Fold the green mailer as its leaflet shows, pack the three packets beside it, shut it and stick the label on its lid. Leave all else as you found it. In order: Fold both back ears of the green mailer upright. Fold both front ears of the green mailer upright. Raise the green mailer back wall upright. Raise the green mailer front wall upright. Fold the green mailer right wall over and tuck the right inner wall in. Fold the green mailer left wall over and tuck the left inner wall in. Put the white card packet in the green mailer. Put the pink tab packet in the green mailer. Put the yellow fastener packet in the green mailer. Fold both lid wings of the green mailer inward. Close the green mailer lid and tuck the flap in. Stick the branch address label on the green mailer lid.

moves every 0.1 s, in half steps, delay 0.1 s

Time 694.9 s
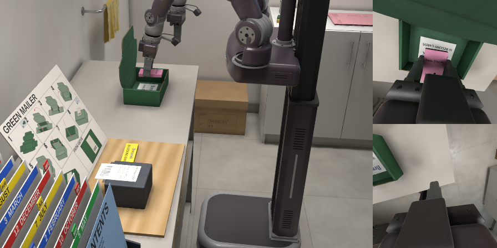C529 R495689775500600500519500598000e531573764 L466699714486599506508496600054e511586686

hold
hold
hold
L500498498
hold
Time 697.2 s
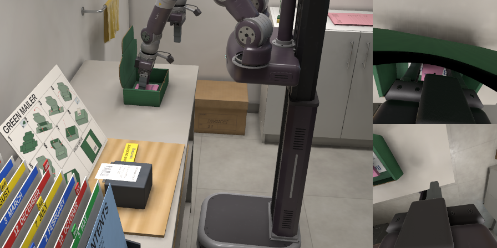C529 R495689775500600500519500598000e531573764 L462717716485599507512495599063e503601692

L502498498
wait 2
L502462498
L503428497500498500500
L508426483502494500500
L514448464502488500500
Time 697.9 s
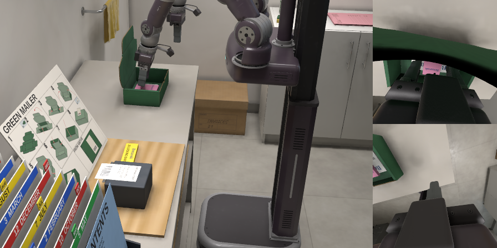C529 R495689775500600500519500598000e531573764 L462708716484599507511495599063e505596690

L518458447502480498500
L519464433500474498500
L518468410500464498500
L516474393501458496507
L511482379499454494500
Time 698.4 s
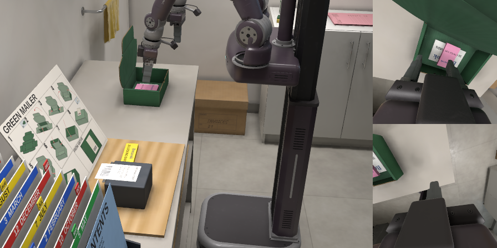C529 R495689775500600500519500598000e531573764 L466698698484599505488493599063e511584680

L503490369500452492500
L497496368500450490500
L493500367498450489500
L492502365498450489500
L491502367500450492500
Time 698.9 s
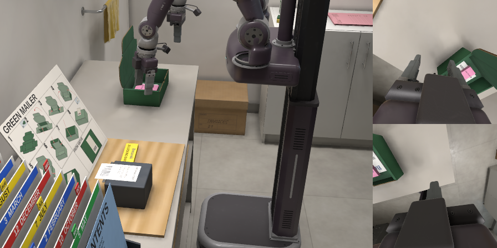C529 R495689775500600500519500598000e531573764 L465696664491600500446495584070e510581663

L493502369500450492500
L491504367499450494500
L491504367499450494500
L489504366501450496500
L491504369500450498500
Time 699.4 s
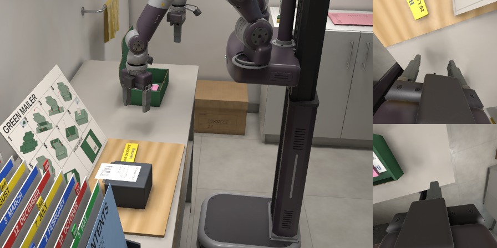C529 R495689775500600500519500598000e531573764 L462697630498600500415498552070e506585644

L492504371498452498500
L496502382498456498500
L497502397498462500500
L497502415498468500500
L499502432498474500500
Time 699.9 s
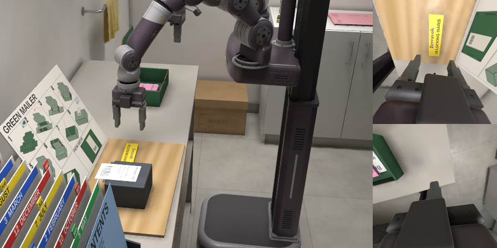C529 R495689775500600500519500598000e531573764 L460699599500600501401500515070e505594626

L499500459498484502500
hold
hold
hold
L502498502500500500500
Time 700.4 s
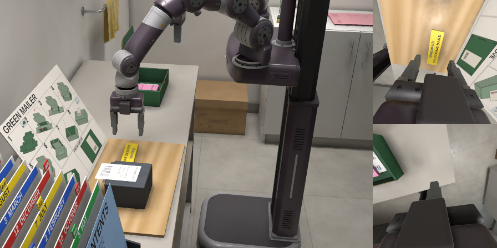C529 R495689775500600500519500598000e531573764 L459699592500600500400500506070e505597621

L502502500500500500496
L502524498
L503548497500500500496
L503562497
L503562497500500500496
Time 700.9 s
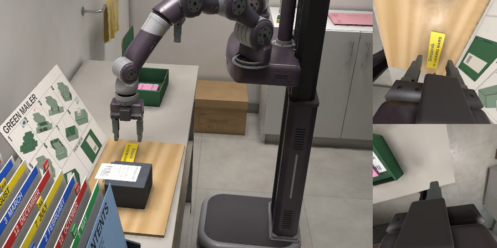C529 R495689775500600500519500598000e531573764 L459706592500600500400500506062e503601620

L502554498
L504546501
L503532503
L503518503500500502496
L502506500
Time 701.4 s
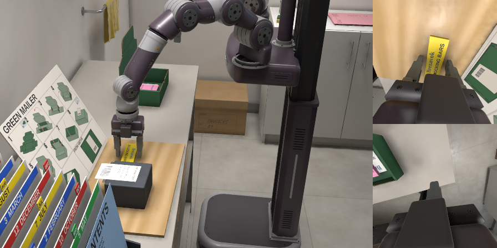C529 R495689775500600500519500598000e531573764 L459719591500600500400500506054e500611617

L502502500500500500496
hold
L500498502500500500496
hold
L502498500500500502496
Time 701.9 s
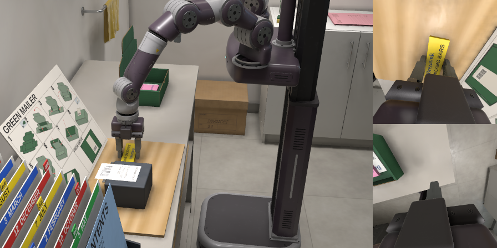C529 R495689775500600500519500598000e531573764 L459720591500600501400500506046e500612617

hold
L502498500498500500496
hold
L502498502500500500496
hold
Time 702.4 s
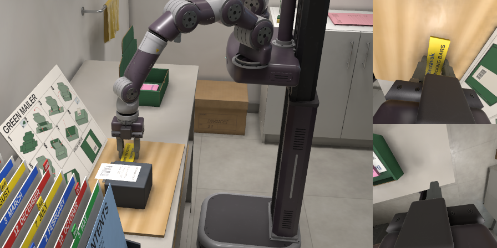C529 R495689775500600500519500598000e531573764 L459720591500600500400500506040e500612617

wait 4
L503496505
hold
hold
hold
L502472511500508500500
L503448525500520498500
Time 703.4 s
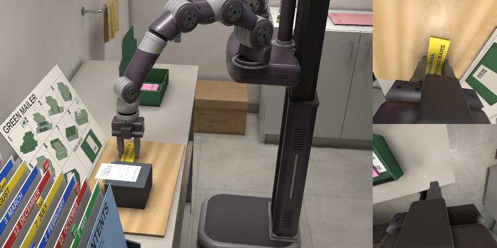C529 R495689775500600500519500598000e531573764 L459720592500600500400500506039e500611617

L505448552501538496500
L508464576501556496500
L508474590503568495500
L507478596503572495500
L510480601503574495500
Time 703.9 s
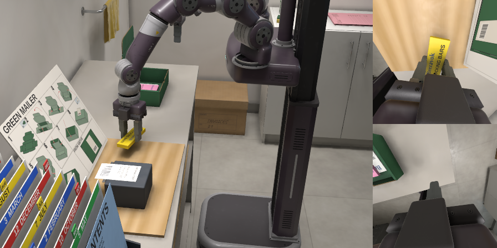C529 R495689775500600500519500598000e531573764 L460710606503600500410502543039e500600627

L512478603503574497500
L512476603503576497500
L512476603503576497500
L514476604502576498500
L514476604502576500500
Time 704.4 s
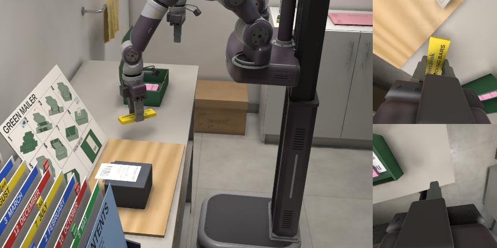C529 R495689775500600500519500598000e531573764 L463705633506600498458504590039e501592643

L515476604502576500500
L517478604502576500500
L520482603502574500500
L520484603503576503500
L519486605503576503500
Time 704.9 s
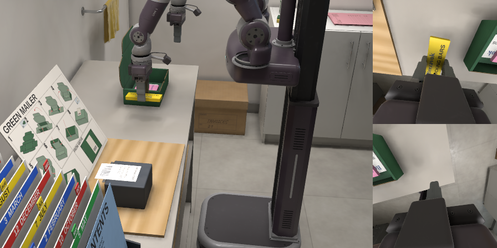C529 R495689775500600500519500598000e531573764 L467699660503600495525504597039e505585660

L519488605503576505500
L518492602503576505500
L512494601503576503500
L506500600502576500500
L500504600502574500500
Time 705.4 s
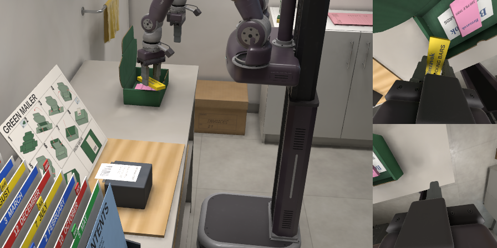C529 R495689775500600500519500598000e531573764 L471697687497600497581504558039e511582675

L495508595502572498500
L488510588503568497500
L483512574503558495500
L483510558501546494500
L489506532502526498500
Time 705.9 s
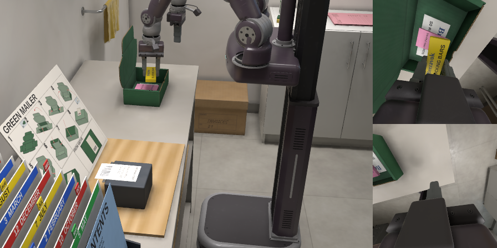C529 R495689775500600500519500598000e531573764 L469700710499600499600501500039e509589687

L495500511502510500500
hold
hold
hold
hold
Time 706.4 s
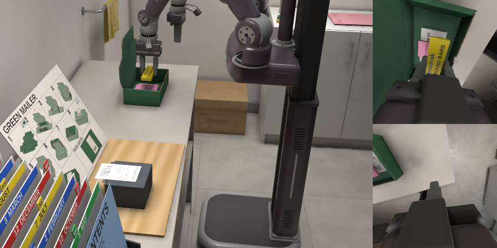C529 R495689775500600500519500598000e531573764 L468701715500600500599500488039e507591690

hold
hold
L501498496
hold
L501498496
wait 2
L496520499
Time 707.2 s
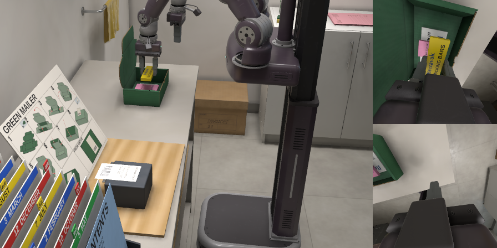C529 R495689775500600500519500598000e531573764 L467701714500600500599500488039e507591690

L488542499
L488552499
L490550500
L496538499
L500526498500500500510
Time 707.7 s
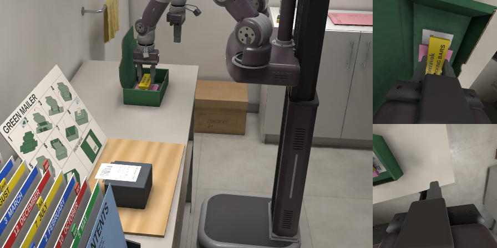C529 R495689775500600500519500598000e531573764 L465711715500600500599500488039e503599692

L502510498500500500509
L502504498
hold
hold
hold
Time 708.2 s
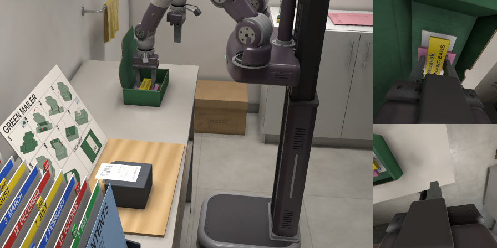C529 R495689775500600500519500598000e531573764 L465715715500600500599500488048e501602692

R498498489500498502500 L502462498500498502500
R494498482 L505430495501496504500
R493498478502496502500 L518420486504482511500
R491500477501496504500 L529428474505462515460
R491500477501496506500 L531432462505442513460
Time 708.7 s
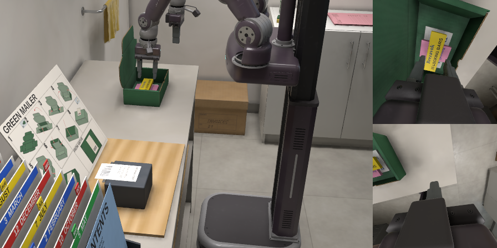C529 R493690772499600500517500599000e531573763 L467702713495600501600505498048e506593689

R491500477501496506500 L527432455507428506460
R491498477502496511500 L519432453508422502484
R490498479501496513500 L514436454510422502500
R490498479501496513500 L513436454511420505500
R492498480502496511500 L513436454513420507500
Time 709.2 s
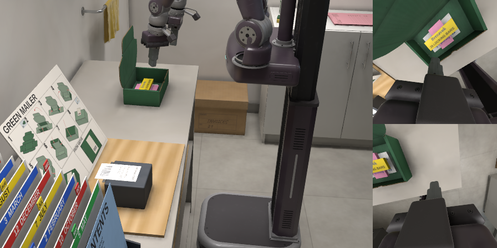C529 R490690767490600501513500599000e531573760 L472685702487599503580509560000e519577679

R497498487 L513436454514422511500
R499498496499498504500 L510438455515424516500
L509442459518428518500
L508448463518438518500
L505468477511462513500
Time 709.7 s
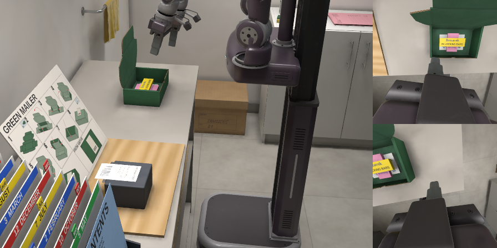C529 R489690765486599501511501599000e532572758 L474669690471596504523502597000e535566669

L502488490
hold
hold
hold
hold
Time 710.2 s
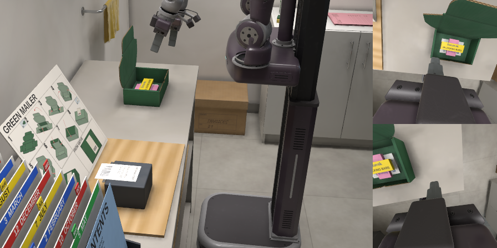C529 R489690765486599501511501599000e532572758 L474666688467594504512500599000e540565666

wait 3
R500498498
hold
hold
R502500498
hold
R484492500493500503500 L487488511
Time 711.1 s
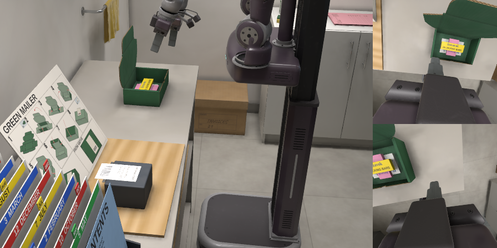C529 R489690764486599501511500599000e532572758 L474666688467594504512500599000e540565666

R448480503480502506500 L462470530
R421474503469502509500 L443458544
R411474503466502513500 L436456549
R410476500464502512500 L434456549
R412480492464502512500 L432460546
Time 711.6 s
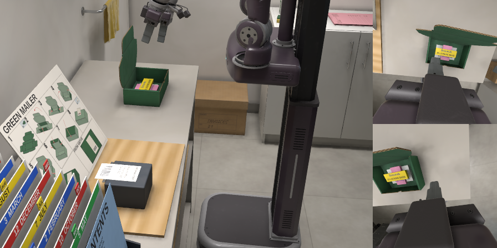C529 R474686765480597483512519597000e528575763 L464659697468595504512500599000e535565670

R411488486464502512500 L435478541
R410494480464502512500 L439506535
R430496484473502510500 L452518524
R467496491486500507500 L477512509
R495496495
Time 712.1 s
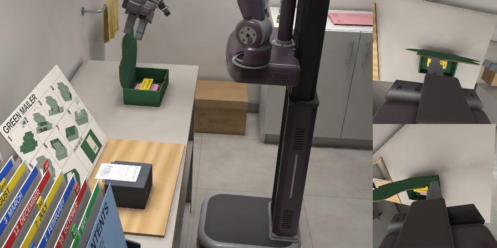C529 R451684762471585457511548587000e517586771 L447656707468595504512500599000e522571677

hold
hold
hold
hold
hold
